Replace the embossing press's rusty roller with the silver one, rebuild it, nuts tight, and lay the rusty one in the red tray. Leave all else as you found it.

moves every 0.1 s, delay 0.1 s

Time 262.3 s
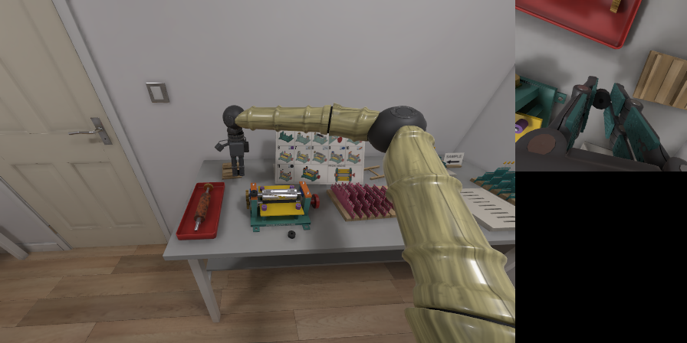C533 R477601406500600500469500595021e586539353

R507471489500449499500e510499497
R508472485500450499500
R510477481500450500500
R512482478500450500500
R515489475499450499500
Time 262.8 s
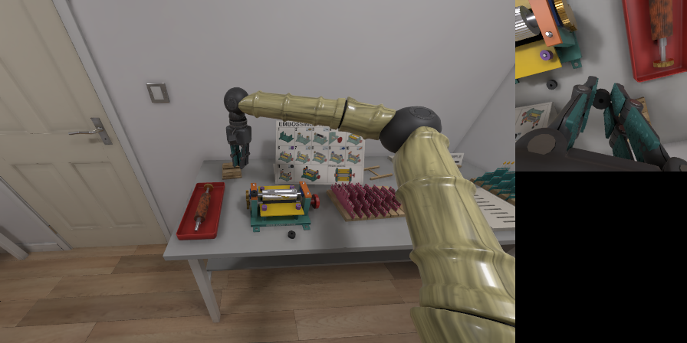C533 R482588399500600501407500537021e591539352

R515495473499450499500
R515499472499450500500e522514496
R515502472499451500500e522516496
R515506472500451499500e521516496
R514509474500451499500
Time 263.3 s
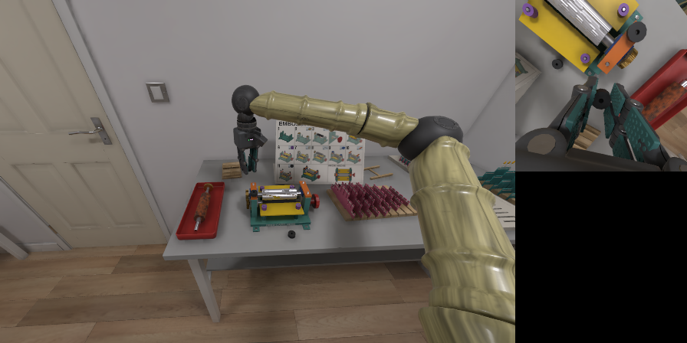C533 R491587382500600501422501437021e606545348

R510513481499460499500
R506515489499472500500
R502511495499485500500
hold
hold
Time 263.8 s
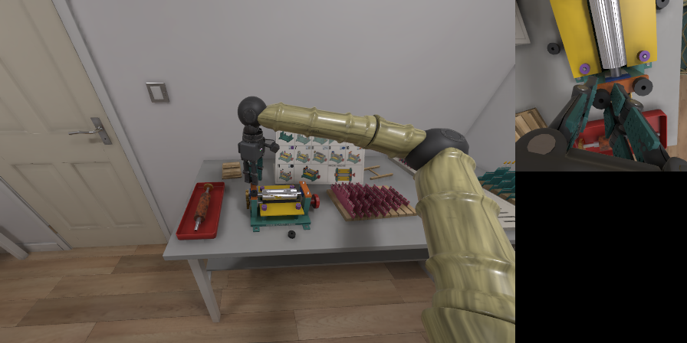C533 R494592376500600500458500409021e610551348

hold
R500501500500500500500
R500502500
R499504500
R499505500
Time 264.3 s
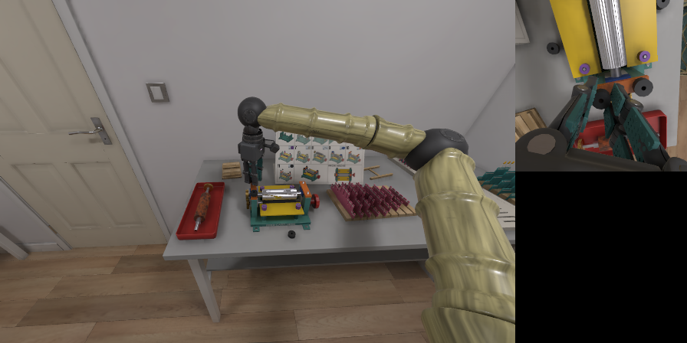C533 R494593377500600500458500409021e610551348

R500507500
R500506500
R500504500
R499502500500512500500
R499503500500533500500e500496499
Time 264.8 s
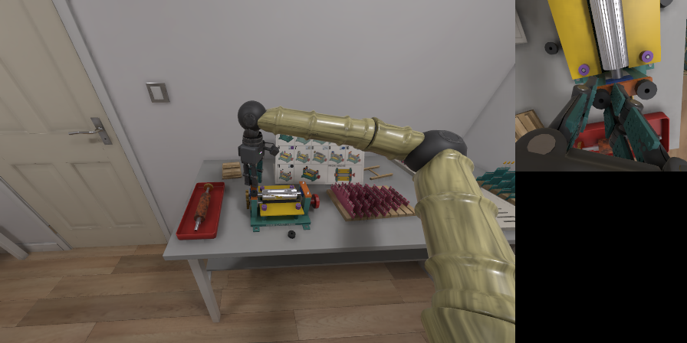C533 R494595377500600500456500410021e610552348

R499503500500547500500
R499503500500551500500
R499503500500552500500e501490497
R499503500500553500500
R499503500500553500500
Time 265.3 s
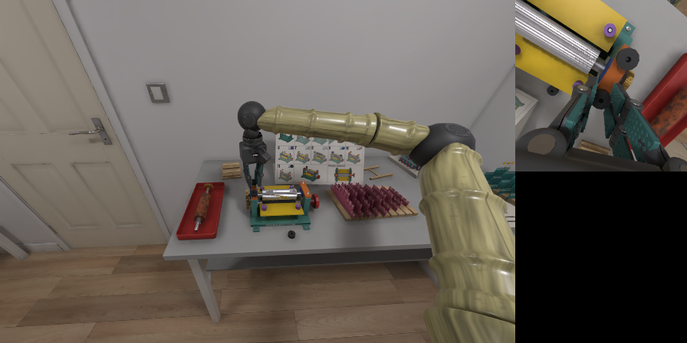C533 R494595377500600500402500479021e610547347

R499503500500552500500
R499503500500553500500e500489496
R499503500500553500500
R499503500500552500500
R499503500500553500500
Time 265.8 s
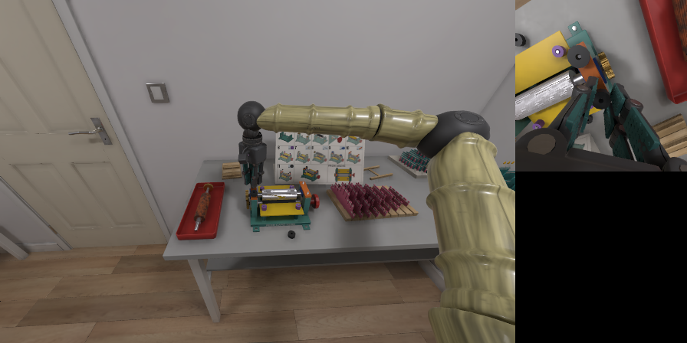C533 R494595377501600500436501577021e610538344

R499503500500553500500e499487495
R499503500500553500500
R499503500500553500500
R499503500500552500500
R499503500500552500500e498486494
